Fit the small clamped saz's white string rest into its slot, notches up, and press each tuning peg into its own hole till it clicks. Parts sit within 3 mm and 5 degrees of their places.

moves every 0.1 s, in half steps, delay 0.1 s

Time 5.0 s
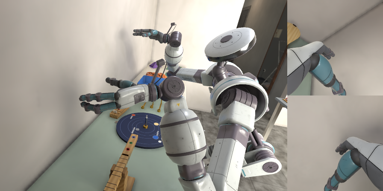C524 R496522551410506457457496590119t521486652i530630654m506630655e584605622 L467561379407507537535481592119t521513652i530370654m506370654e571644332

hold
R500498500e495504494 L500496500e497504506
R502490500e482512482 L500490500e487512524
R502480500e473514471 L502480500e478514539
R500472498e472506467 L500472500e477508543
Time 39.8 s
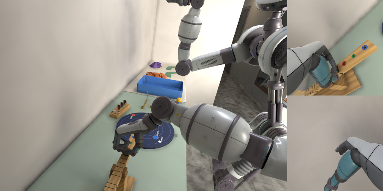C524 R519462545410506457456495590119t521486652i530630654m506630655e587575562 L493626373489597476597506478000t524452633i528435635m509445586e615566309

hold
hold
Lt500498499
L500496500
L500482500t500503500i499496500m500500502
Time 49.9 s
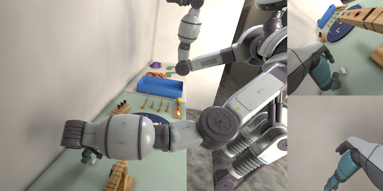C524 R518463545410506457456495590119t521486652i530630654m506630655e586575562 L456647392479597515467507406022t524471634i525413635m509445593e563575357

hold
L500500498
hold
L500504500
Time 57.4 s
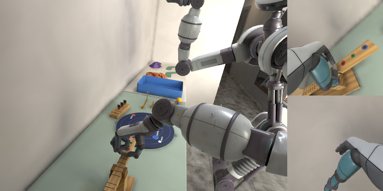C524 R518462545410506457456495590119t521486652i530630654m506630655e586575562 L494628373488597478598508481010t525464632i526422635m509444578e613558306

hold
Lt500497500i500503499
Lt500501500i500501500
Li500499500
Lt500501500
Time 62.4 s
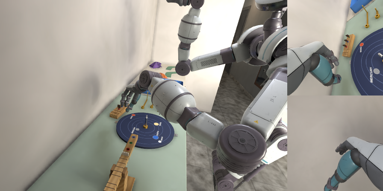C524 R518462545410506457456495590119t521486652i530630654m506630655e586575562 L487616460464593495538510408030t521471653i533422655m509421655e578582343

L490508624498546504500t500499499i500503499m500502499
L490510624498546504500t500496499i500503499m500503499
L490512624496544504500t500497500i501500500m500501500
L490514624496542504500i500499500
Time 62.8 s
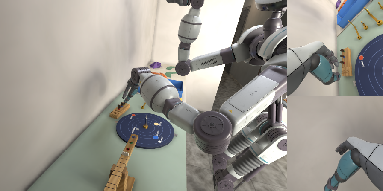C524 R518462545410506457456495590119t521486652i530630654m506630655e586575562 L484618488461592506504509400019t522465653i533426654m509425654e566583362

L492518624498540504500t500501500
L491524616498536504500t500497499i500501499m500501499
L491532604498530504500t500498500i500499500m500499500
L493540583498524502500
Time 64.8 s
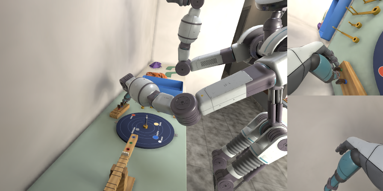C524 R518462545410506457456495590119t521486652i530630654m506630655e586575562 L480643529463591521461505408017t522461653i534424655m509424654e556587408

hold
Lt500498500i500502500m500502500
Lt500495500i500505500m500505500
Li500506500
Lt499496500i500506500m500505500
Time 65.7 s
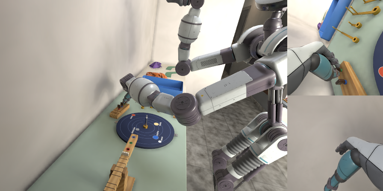C524 R519462545410506457456495590119t521486652i530630654m506630655e586575562 L481643529463591521461505408006t521457654i534431655m509431655e556587408

L500498500t503474490i498512495m499509494
L500480500t502477491
L500458498
L500434498500498500500
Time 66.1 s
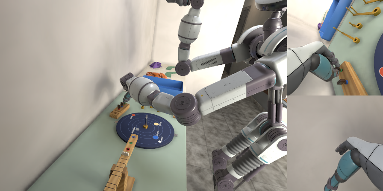C524 R518463545410506457456495590119t521486652i530630654m506630655e586575562 L481640529463590521461505408002t522454652i534432654m509431654e555587408

L502420496500494500500
L501412472500486500500
L502416441500476500500
L502432411500470500500e503482403
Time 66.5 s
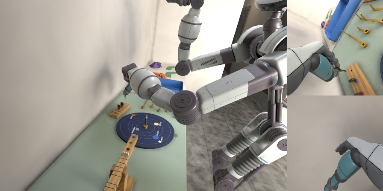C524 R518463545410506456456495590119t521486652i530630654m506630655e586575562 L481623525461590517469504405002t522454652i534432654m509431654e553582402

L502448395502466498500e514486394
L501464385502462498500
L503472385500460500500
L503478383500458500500
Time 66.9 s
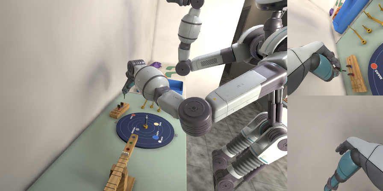C524 R518462545410506456456495590119t521486652i530630654m506630655e587575562 L481612502458590507495505400002t522454652i534432654m509431654e556579380

L501480383500456500500
L501484383500454500500
L501486383500452500500
L501488381500452500500
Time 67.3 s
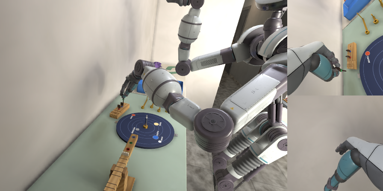C524 R518462545410506456456495590119t521486652i530630654m506630655e587575562 L482608476458590493528506404002t522454652i534432654m509431654e564579360

L499490383498452500500
L501490383498452498500
L501490383500452498500
L503490381500452500500e536482444
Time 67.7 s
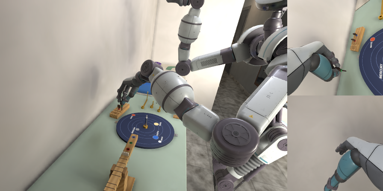C524 R518463545410506456456495590119t521486652i530630654m506630655e587575562 L482605449463591479560506420002t522454652i534432654m509431654e574579346

L505492381498454500500e534478444
L507490381498454500500
L509492380498456498500t503478492i496513495
L515492384498460498500
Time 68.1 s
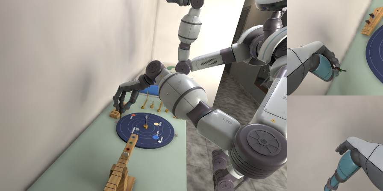C524 R518463545410506456456495590119t521486652i530630654m506630655e586575562 L484603423472591468584506446002t522454652i534432654m509431654e582575333

L524494389498462500500
L540500405498468500500
L552506426498474498500e541466453
L553516450498478498500
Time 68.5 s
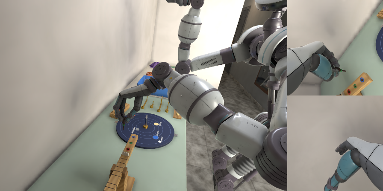C524 R518462545410506456456495590119t521486652i530630654m506630655e586575562 L491602401481590462595507468002t521454652i533431655m509431654e592569322

L545526467500484498500
L526536483500490498500
L508534495500494498500
L500524500
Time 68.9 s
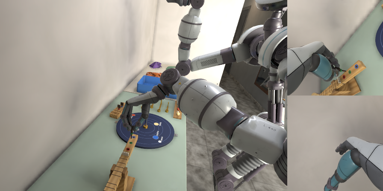C524 R519462545410506456456495590119t521486652i530630654m506630655e587575562 L499608394485590460598506479002t521454652i533431655m509431654e599565316

hold
hold
hold
L500506502496498498500
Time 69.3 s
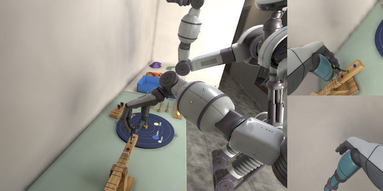C524 R518462545410506457456495590119t521486652i530630654m506630655e586575562 L499609394486590460598506479002t521454652i533431655m509431654e599566316

L498512504494498497500
L496514504
L498510500
L500508500
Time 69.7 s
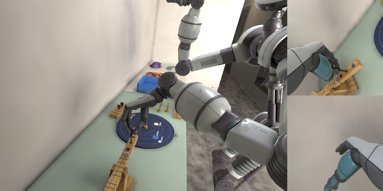C524 R518463545410506457456495590119t521486652i530630654m506630655e587575562 L499612395488589457598503480002t521454652i533431655m509431654e597568318

L500506500
L500508500
L500508500
hold
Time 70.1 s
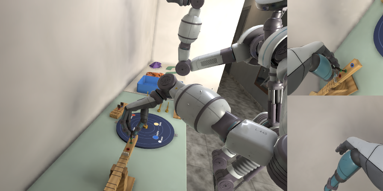C524 R519462545410506457456495590119t521486652i530630654m506630655e586575562 L499613395488589457598504480002t521454652i533431655m509431654e598569318

hold
hold
L500508500
L500516500502500500500
L500520500
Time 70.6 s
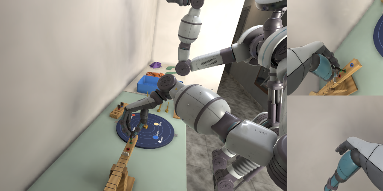C524 R519462545410506457456495590119t521486652i530630654m506630655e587575562 L499614395488589457598504480002t521454652i533431655m509431654e598569318

L500520500
L500522500
L500522500
L500526498
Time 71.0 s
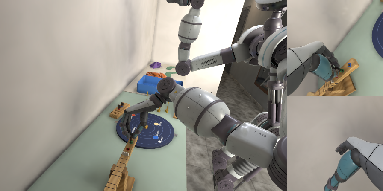C524 R519462545410506457456495590119t521486652i530630654m506630655e587575562 L499617395488590458598504480002t521454652i533432655m509431654e598571319

L500528498
hold
Lt504478492i499512496
L500506498
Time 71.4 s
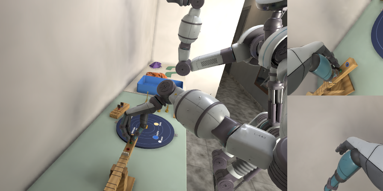C524 R519462545410506457456495590119t521486652i530630654m506630655e587575562 L499620395487590458598504480002t520454652i533432654m509431653e599572319

L500498498
L500496498
hold
L500498500
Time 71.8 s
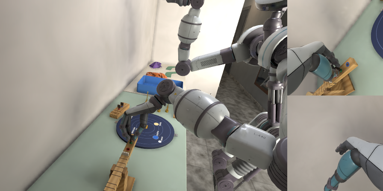C524 R518463545410506457456495590119t521486652i530630654m506630655e586575562 L499619395488590458598504480002t521454652i534432655m509431654e599571319

hold
Lt502483494i497509496m499508496
Lt501494498i499503499m500503499
L500500500t500501500i501500500m500499500
Li501499500
L500496500m500499500
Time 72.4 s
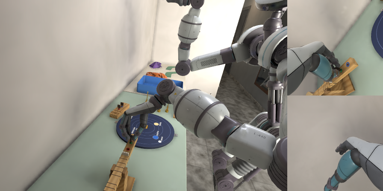C524 R518462545410506457456495590119t521486652i530630654m506630655e586575562 L499619395488590458598504480006t521456653i535431655m509429654e599571319

L500482500t500500499i499499500m500499500e494486497
L500464502t500502500i499497500m500497500
L499446510500504500500t500505500i499494499m500495499
L499440526500510500500m500496500
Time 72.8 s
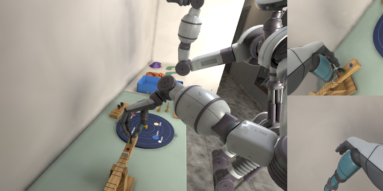C524 R518462545410506457456495590119t521486652i530630654m506630655e586575562 L499614395488590458598504480009t521457652i534428655m509427654e598569318

L491450561500520500500t500502501
L485474598500532498500
L481494619500540498500
L480502623500544500500e454530553
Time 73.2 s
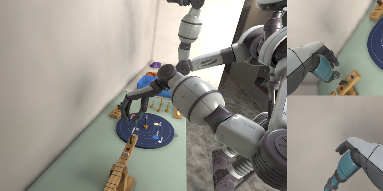C524 R519462545410506457456495590119t521486652i530630654m506630655e587575562 L496605411481590461592503462016t521460653i534424654m509424654e592571323

L482508623502548500500e457522551
L481510621502552500500
L481512619502554502500
L483518619502556502500
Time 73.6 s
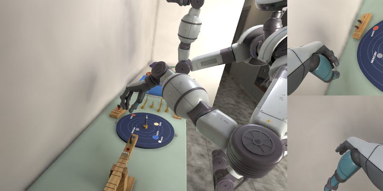C524 R519462545410506457456495590119t521486652i530630654m506630655e586575562 L491607438468590470573503432016t521460653i534423654m509424654e582577336

L481520617502556500500
L479520615504556500500
L480520613504556500500
L480522613502556500500
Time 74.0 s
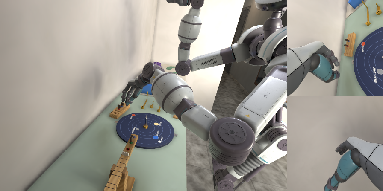C524 R518462545410506457456495590119t521486652i530630654m506630655e587575562 L487611464459590486539503408016t521460653i534423654m509424654e573579348

L479524615502556500500
L477526617502554498500
L477530617502552498500
L478534613502548500500
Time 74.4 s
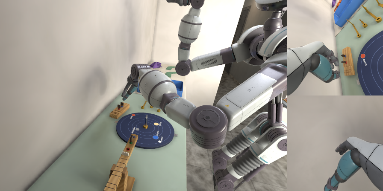C524 R518462545410506457456495590119t521486652i530630654m506630655e586575562 L482616490458591503499503400016t521460653i534423654m509424654e562579364

L479540603502542500500
L482542591502536500500
L486548570502528500500
L492554551500522500500
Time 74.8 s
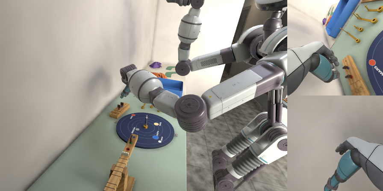C524 R518463545410506457456495590119t521486652i530630654m506630655e586575562 L478624512461591517470505405016t521460653i534423654m509424654e554580387

L494552535500514502500
L495538527500508502500
L497522512
hold
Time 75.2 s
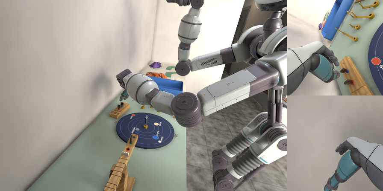C524 R518463545410506457456495590119t521486652i530630654m506630655e586575562 L477634519463591521460505408016t521460653i534423654m509424654e553582399

hold
L500500500
L500502500
L500514500
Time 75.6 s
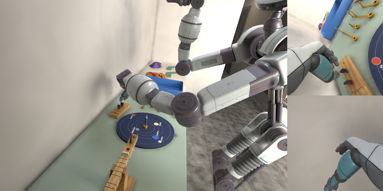C524 R519462545410506457456495590119t521486652i530630654m506630655e587575562 L477634519463591520461505408016t521460653i534423654m509424654e554583399

L498526498500498500500
L498532498
L498530498e502506502
L500526500
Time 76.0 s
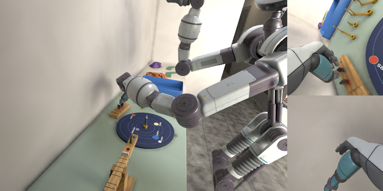C524 R518462545410506457456495590119t521486652i530630654m506630655e587575562 L476640519463591520461505408016t521460653i534423654m509424654e555585400

L500520500
L500510500
hold
hold
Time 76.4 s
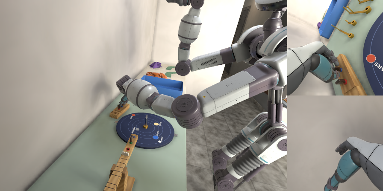C524 R518462545410506457456495590119t521486652i530630654m506630655e586575562 L476643519463591520461505408016t521460653i534423654m509424654e555585401

hold
Lt500495500i500502501m500503501
Lt500494500i500504501m500504501
Lt500494500i500505500m500505500
Lt500495500i500507500m500506500
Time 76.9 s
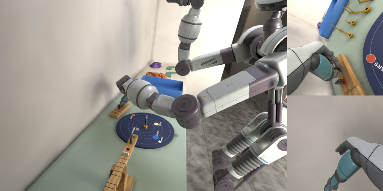C524 R518463545410506457456495590119t521486652i530630654m506630655e586575562 L476643519463591520461505408009t521455653i534426655m509427655e555586401

Lt500497500i500507500m500506500
Lt501495498i499503498m500502498
Lt502485494i498506496m499505496
Lt503475490i498509495m499509494
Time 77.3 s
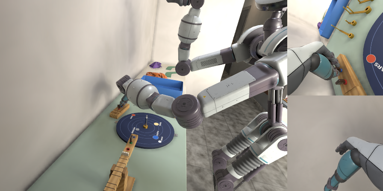C524 R519462545410506457456495590119t521486652i530630654m506630655e586575562 L476643519463591520461505408005t521455654i534430655m509430655e555585401

L500490500t503475490i498511496m499511495
L500470500t503477491
L500448500
L500428500500498500500
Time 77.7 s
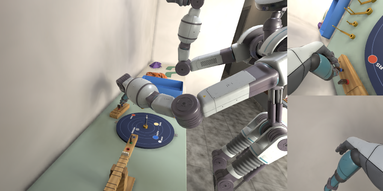C524 R518462545410506456456495590119t521486652i530630654m506630655e586575562 L476639519462590520462505408002t521452653i534430654m509430654e555585400

L501416488500490500500
L504410467500480500500e492468443
L507420437500470498500
L508434413502464498500
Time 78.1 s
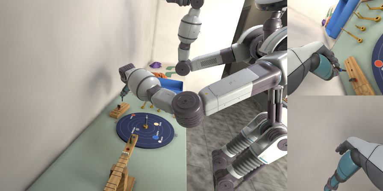C524 R518463545410506456456495590119t521486652i530630654m506630655e586575562 L477621514460590516472504404002t521452653i534430654m509430654e552579393

L511456396502458500500
L510466390500456500500
L510472388500454500500
L510478388500452500500
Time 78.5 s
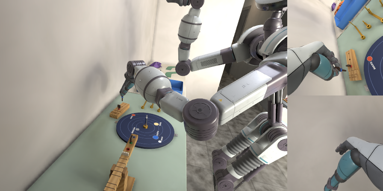C524 R518462545410506456456495590119t521486652i530630654m506630655e587575562 L479611491457590503503505400002t521452653i534430654m509430654e557576371

L510482388500448498500
L508482388500448498500
L507486386500446500500
L507490386500446500500
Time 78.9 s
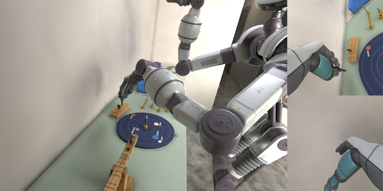C524 R518462545410506456456495590119t521486652i530630654m506630655e587575562 L481607466460591487540505409002t521452653i534430654m509430654e566576354

L510490388498446500500e536492446
L509488386498448498500e532486448
L511488386498448498500e533486450
L515492386498450498500
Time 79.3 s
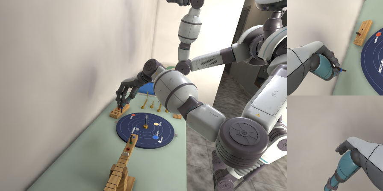C524 R518462545410506456456495590119t521486652i530630654m506630655e587575562 L483604440468591473572505431002t521452653i534430654m509430654e575575341

L522490389498452500500
L528492390498456500500
L538498405498462498500
L550502424498468498500
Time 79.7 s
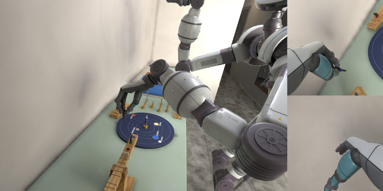C524 R518463545410506456456495590119t521486652i530630654m506630655e586575562 L489602416478591464591506459002t521452653i534430654m509430654e584571330

L557512447498474498500
L550522462498478498500e524490477
L536532478498484496500
L515536492498490498500
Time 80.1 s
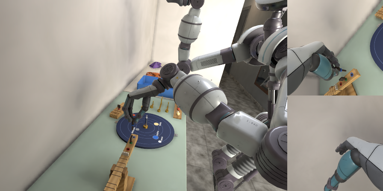C524 R519462545410506456456495590119t521486652i530630654m506630655e587575562 L501605405485590460597506477002t521452653i534430654m509430654e591568322

L502530500
L498516500
L500504500500500498500
hold
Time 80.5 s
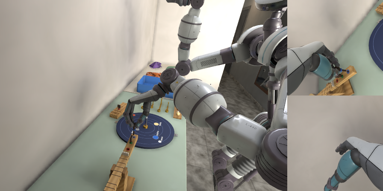C524 R518463545410506457456495590119t521486652i530630654m506630655e586575562 L501609405487590459598505480002t521452653i534430654m509430654e592570322

hold
L500506502498502500500
L500510502496504500500
L500510500
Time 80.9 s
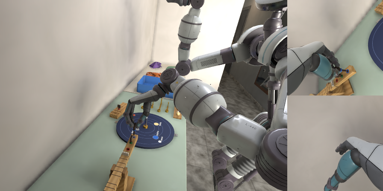C524 R518462545410506457456495590119t521486652i530630654m506630655e586575562 L502610405487590458598504479002t521452653i534430654m509430654e592570322

L500506500498502500500
L502506500
L502508500
L500508500
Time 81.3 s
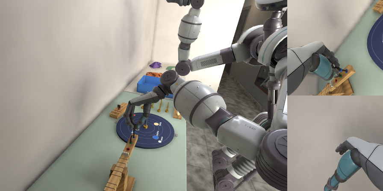C524 R518462545410506457456495590119t521486652i530630654m506630655e586575562 L502612405486589457597504477002t521452653i534430654m509430654e593570322

L498508500
L500508500
L500506500
hold
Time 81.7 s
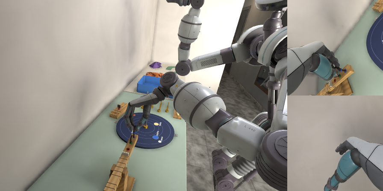C524 R518463545410506457456495590119t521486652i530630654m506630655e586575562 L502614405486589457597504477002t521452653i534430654m509430654e593571322

L500500500
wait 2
L500508500
L500516498
L500520498
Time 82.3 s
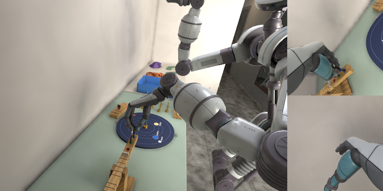C524 R518462545410506457456495590119t521486652i530630654m506630655e586575562 L502615405486589457597504477002t521452653i534430654m509430654e593571322

L500520500
L500524500
L498524498
L500530498
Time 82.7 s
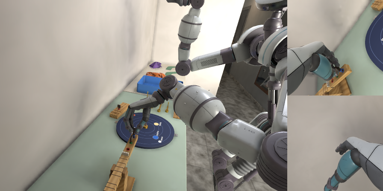C524 R519462545410506457456495590119t521486652i530630654m506630655e587575562 L502617405486589457597505477002t520452653i534430654m509429654e594572323

L502534498
hold
hold
L500502500
